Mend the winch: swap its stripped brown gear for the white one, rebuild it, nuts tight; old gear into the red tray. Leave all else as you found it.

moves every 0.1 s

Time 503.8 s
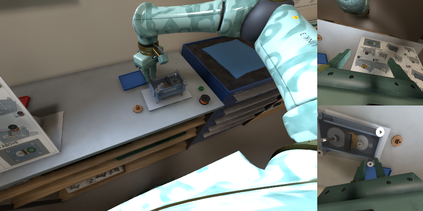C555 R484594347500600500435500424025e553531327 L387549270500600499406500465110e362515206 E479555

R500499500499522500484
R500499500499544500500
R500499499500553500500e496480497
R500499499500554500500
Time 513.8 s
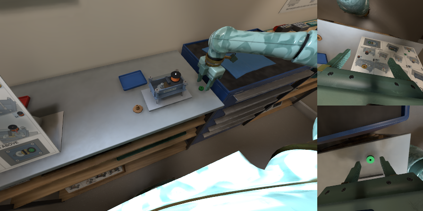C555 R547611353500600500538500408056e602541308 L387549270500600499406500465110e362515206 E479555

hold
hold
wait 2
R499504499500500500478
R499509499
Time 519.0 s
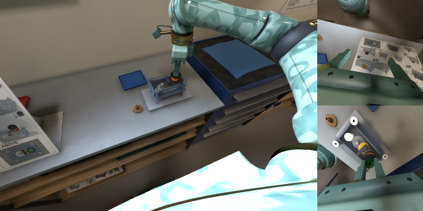C555 R511585347500600500513500599023e578540323 L387549270500600499406500465110e362515206 E479555

R500499500500560500500
R500499500501560500500
R500499500501560500500e500482499
R500499500500560500500
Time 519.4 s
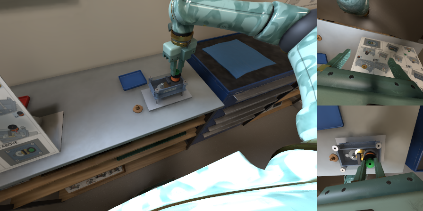C555 R511586347500600500590500543023e578534322 L387549270500600499406500465110e362515206 E479555

R500499500500561500500
R500499500501560500500
R500499500501560500500
R500499500500560500500
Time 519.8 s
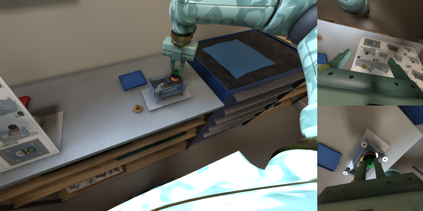C555 R511586347500600500594500466023e578528322 L387549270500600499406500465110e362515206 E479555

R500499500500560500500
R500499500500560500500e497483498
R500499500500560500500
R500499499500560500500
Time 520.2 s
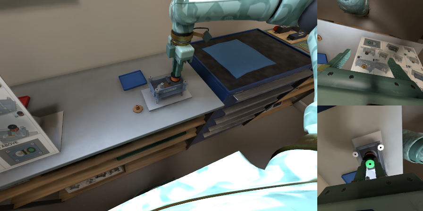C555 R511586347500600500533500406023e577522321 L387549270500600499406500465110e362515206 E479555

R500499499500560500500
R500499499500561500500
R500499499500560500500e495482496
R500499499500560500500
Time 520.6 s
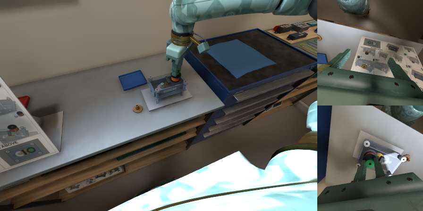C555 R511586347500600500447500415023e576515320 L387549270500600499406500465110e362515206 E479555

R500499499500560500500e496487497
R500499499500560500500e498495499
R500500499500560500500e499499500
R500500499500560500500e500500500
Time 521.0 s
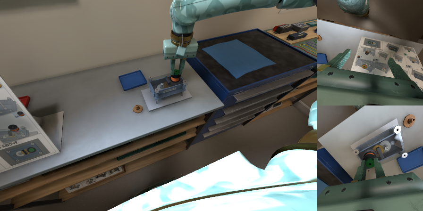C555 R511586347500600500400500499023e574512319 L387549270500600499406500465110e362515206 E479555

R499500499500560500500e501501500
R499500499500560500500e499499500
R499500499500556500500
R499500499500536500500
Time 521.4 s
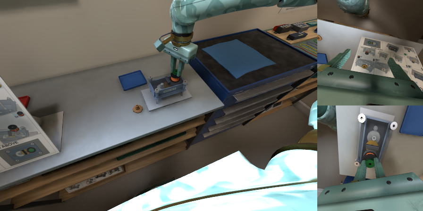C555 R511586347500600500435500576023e574511319 L387549270500600499406500465110e362515206 E479555

hold
R499500499500502500500
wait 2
R500499500500500500500
hold
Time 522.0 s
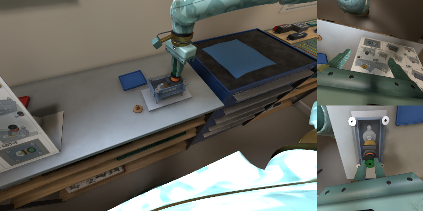C555 R511586347500600500445500584023e573510318 L387549270500600499406500465110e362515206 E479555

hold
hold
R500500500500500500500
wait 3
R500500500500495500511
R500500499500474500500
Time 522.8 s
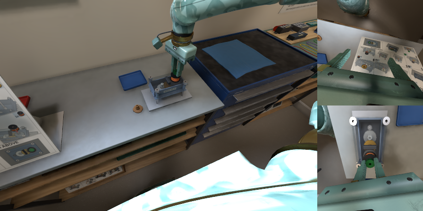C555 R511586347500600500440500580034e574510318 L387549270500600499406500465110e362515206 E479555

R499500499500451500500
R500499499500441500500
R501499500500440500500
R500500500500440500500
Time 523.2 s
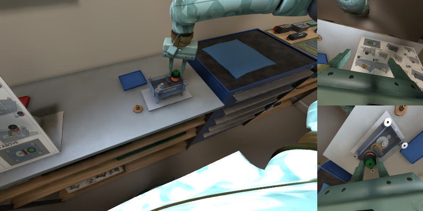C555 R511586347500600500400500506034e576517320 L387549270500600499406500465110e362515206 E479555

R500500500500440500500
R500499499500440499500
R501499499500440499500
R500500499500440500500
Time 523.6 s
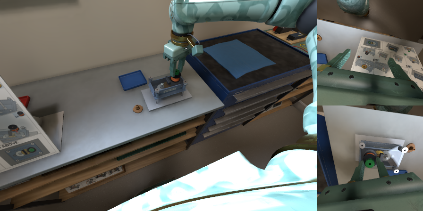C555 R511586347500600500432500426034e578523321 L387549270500600499406500465110e362515206 E479555

R500500500500440500500
R500500500500440500500
R500500500500440500500
R500500499500440500500
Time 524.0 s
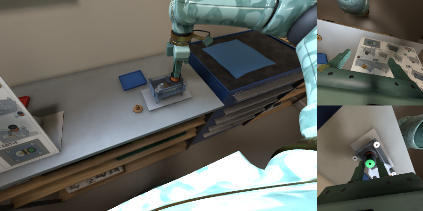C555 R511586347500600500515500401034e578530322 L387549270500600499406500465110e362515206 E479555

R501499499500440500500
R501499499500440500500
R500500500500440500500
R500500500501440500500e499510501
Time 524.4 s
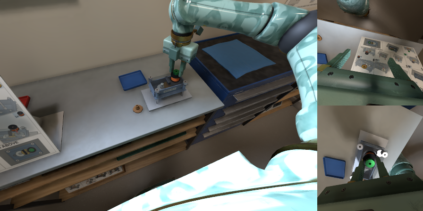C555 R511586347500600500586500450034e578536322 L387549270500600499406500465110e362515206 E479555

R500500500501440500500
R500500499500441500500
R500500499500440500500
R500500499500440500500
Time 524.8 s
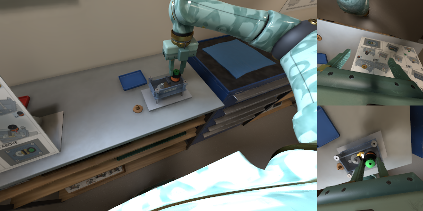C555 R511586347500600500594500535034e578541323 L387549270500600499406500465110e362515206 E479555

R500499499500440500500
R500499500500440500500
R500500500500440500500
R500500500500440500500
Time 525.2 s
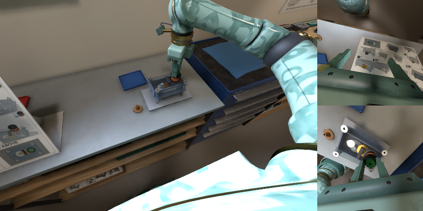C555 R511585347500600500531500595034e577547323 L387549270500600499406500465110e362515206 E479555

R501500499500444500500
R501500499500465500500
hold
R500499500501498500500
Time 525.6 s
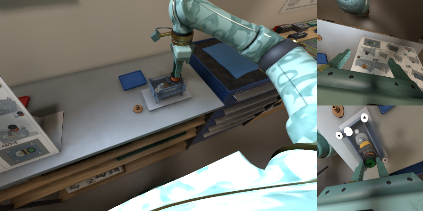C555 R511586347500600500490500599034e576551322 L387549270500600499406500465110e362515206 E479555

hold
hold
R500500499500525500483
R500500499499550500500
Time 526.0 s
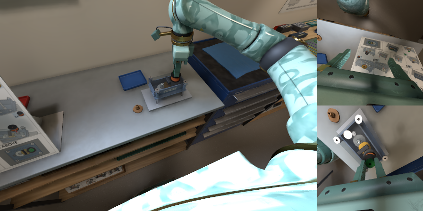C555 R511586347500600501503499600025e576550323 L387549270500600499406500465110e362515206 E479555

R500499499499560500500
R500499499500560500500
R500499499500561500500
R500499499500560500500
